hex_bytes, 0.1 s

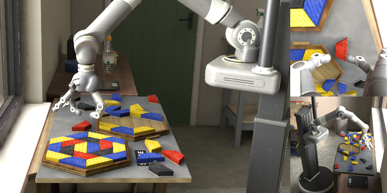R -201 562 1640, 0 100 0, -88 0 47, 43, tips 0 -34 158, 30 124 158, 0 32 160, -30 124 157. Base. Camera 1465, 1 28 96, 100 -5 0

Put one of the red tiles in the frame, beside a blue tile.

8078248097FF8017E5B8C800800800800800800800800800800800800800800800
